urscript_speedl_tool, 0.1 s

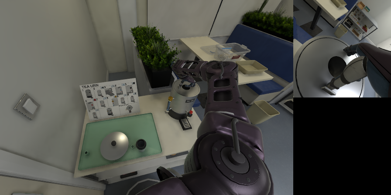R 268 517 577, -3 100 3, 97 2 23, 81, tips 16 1 106, 19 101 99, 3 101 104, -8 26 76, -15 28 69. Base. Head -37 48. Camera 809, 0 74 67, 100 0 0

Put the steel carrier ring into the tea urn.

speedl(in_tool([0.004, -0.001, 0.001, 0.00, 0.00, 0.00]), a=5)
rq_move(0)
set_thumb([0.000, 0.000, 0.000])
set_index([0.000, 0.000, 0.000])
set_middle([0.000, 0.000, 0.000])
set_ring([0.000, 0.000, 0.000])
set_little([0.000, 0.000, 0.000])
set_base([0.000, 0.000, 0.00])
set_head([0.00, 0.00])
